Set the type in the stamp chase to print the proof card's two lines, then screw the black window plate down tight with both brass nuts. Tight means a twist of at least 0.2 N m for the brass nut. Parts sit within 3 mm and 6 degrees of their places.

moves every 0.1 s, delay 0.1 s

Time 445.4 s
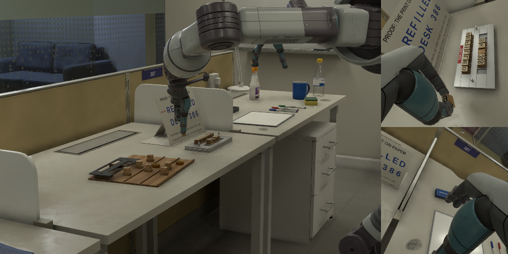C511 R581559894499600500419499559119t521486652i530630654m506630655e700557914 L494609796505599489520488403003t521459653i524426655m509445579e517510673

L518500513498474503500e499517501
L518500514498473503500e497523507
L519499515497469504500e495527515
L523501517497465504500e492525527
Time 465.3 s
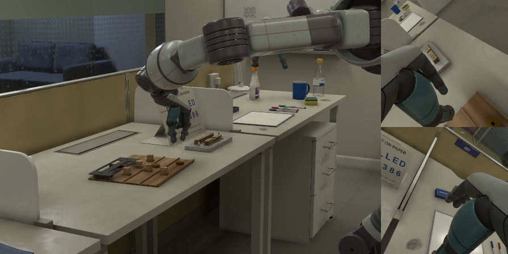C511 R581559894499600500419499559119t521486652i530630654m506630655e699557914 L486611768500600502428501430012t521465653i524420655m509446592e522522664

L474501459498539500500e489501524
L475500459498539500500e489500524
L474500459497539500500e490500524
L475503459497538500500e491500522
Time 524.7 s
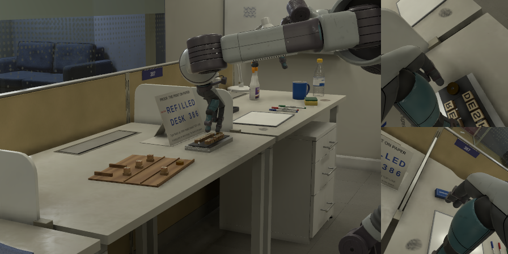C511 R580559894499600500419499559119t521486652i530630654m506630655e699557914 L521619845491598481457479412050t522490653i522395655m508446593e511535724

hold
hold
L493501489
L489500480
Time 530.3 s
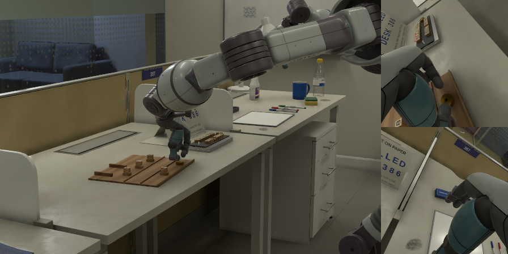C511 R581559894499600500419499559119t521486652i530630654m506630655e700557914 L490628753500600500465500406019t524469633i526414635m508446593e534530645

L500510500
L500506500
hold
hold
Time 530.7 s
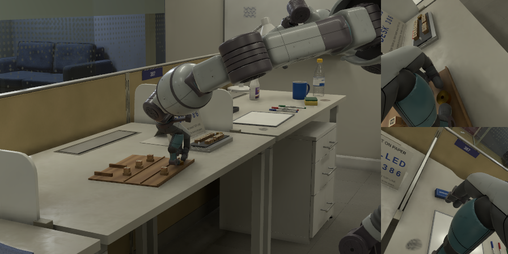C511 R581559894499600500419499559119t521486652i530630654m506630655e700557914 L490630753500600500465500406019t524469633i526414635m508446593e534531646

hold
L500501500
L500502500
L500503500500501500500
L500503500
hold
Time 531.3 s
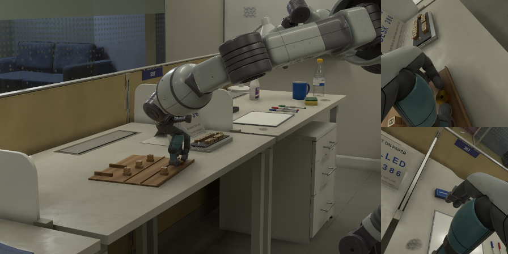C511 R581559894499600500419499559119t521486652i530630654m506630655e700557914 L490631753500600500464500407019t524469633i526414635m508446593e534531646

hold
L500500500
hold
Li499500501
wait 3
Lt500497500i500503500
Lt500495500i501505500
hold
Li501505500
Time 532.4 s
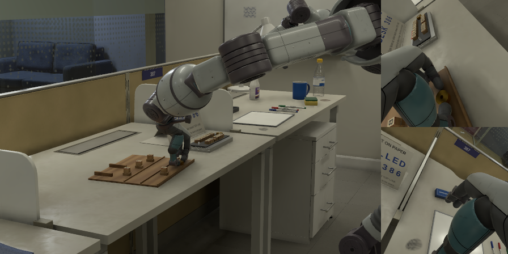C511 R581559894499600500419499559119t521486652i530630654m506630655e700557914 L490631753500600500464500407014t524466633i526418635m508446593e534531646

Li500505500
Lt500503500i500501500
Lt500500499i500501499m500500498
Lt501497498i501503498m500501496
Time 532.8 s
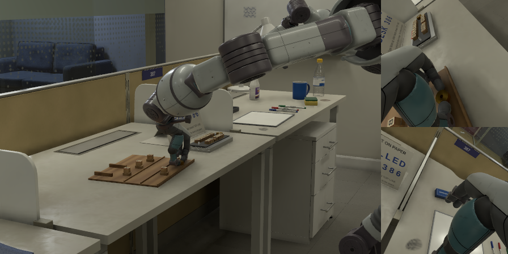C511 R581559894499600500419499559119t521486652i530630654m506630655e700557914 L490631753500600500464500407013t524466633i526421635m508446593e534531646

hold
Lt500496499i500505499m500500496
Lt500498500i500503500m500500496
L500499500t500499500i500502500m500500496
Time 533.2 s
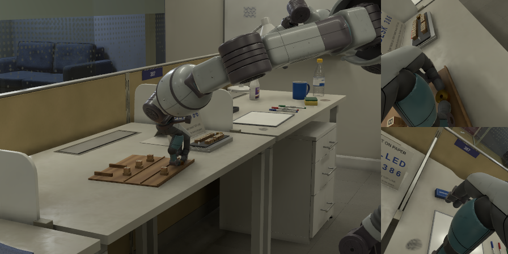C511 R581559894499600500419499559119t521486652i530630654m506630655e700557914 L490631753500600500464500407010t524464633i526422635m509446588e534531646

Lm500500496
Lm500499497
L500497500
L500491500
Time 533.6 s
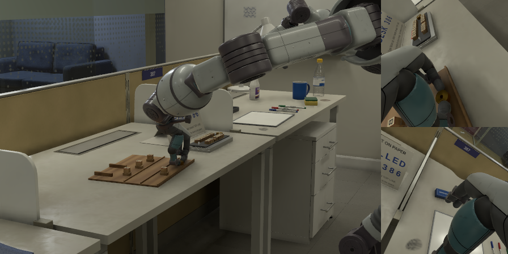C511 R581559894499600500419499559119t521486652i530630654m506630655e700557914 L490631753500600500464500407011t524465633i526422635m509446583e534531646

L501483502500499500500t500498499i501503499
L502476505500497500500m500500501
L504474513500491500500t500497500i500502500m501500500
L508478524500482500500t500500501i500500501m500500510
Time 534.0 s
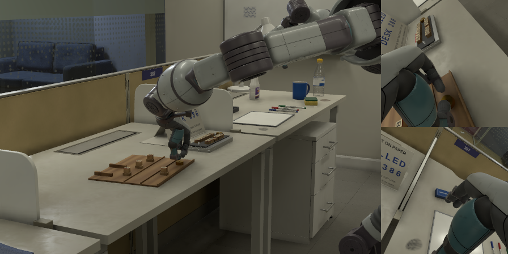C511 R581559894499600500419499559119t521486652i530630654m506630655e700557914 L490624754500600500467500406008t524463632i527424634m509445584e535529644

L507488521500483500500t500497501i500503501
L504496511t499496501i500504501
Lt499495500i500505500
Lt500495500i501505500
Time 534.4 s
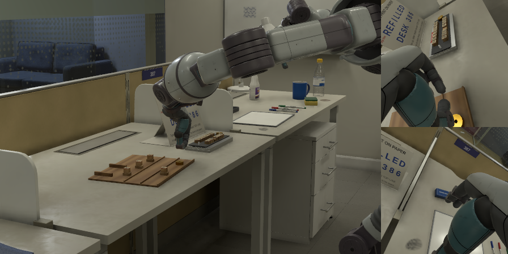C511 R581559894499600500419499559119t521486652i530630654m506630655e700557914 L492619761500600499484499401002t524459633i527428636m509445593e535528643

L500500500i501505500
Lt500496500i500505500
Lt500499500i499498500
L498502497500502500500t500504500i499492500
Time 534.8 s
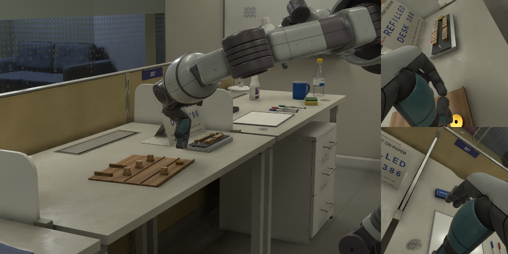C511 R581559894499600500419499559119t521486652i530630654m506630655e700557914 L492619761500600500484500401000t524455633i528433636m509445593e535528643

L496504493500504500500t500508500i498488500
L493508487500508500500t500510500i498488500
L490510482500513500500t500511502i499489500
L490510482500513500500t500508501
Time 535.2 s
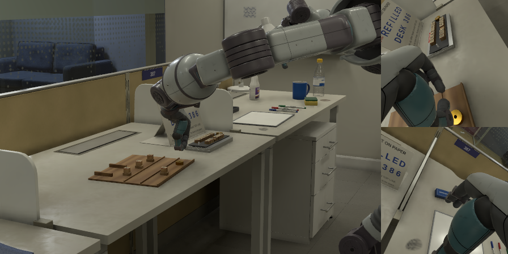C511 R581559894499600500419499559119t521486652i530630654m506630655e700557914 L490621757500600500476500403010t524463633i526420636m509445593e535529644

L492507487500509500500t500504500
L496504493500505500500
hold
hold
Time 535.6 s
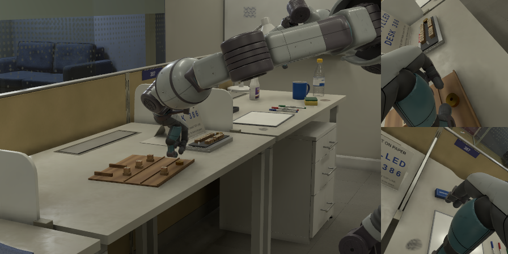C511 R581559894499600500419499559119t521486652i530630654m506630655e700557914 L488624753500600501464501407018t524469634i526415636m509445593e535530644

hold
L503504501499499500500
L506509502
L505512501
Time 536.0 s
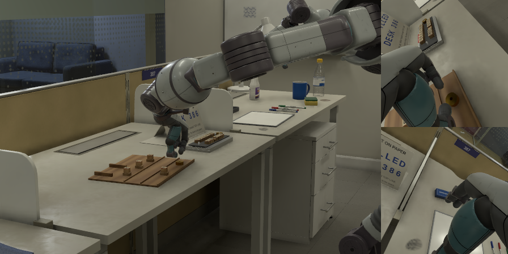C511 R581559894499600500419499559119t521486652i530630654m506630655e700557914 L488625753500600500465500406018t524469634i526415636m509445593e535530644

L502512501
L500512500
L500510500
L500506500
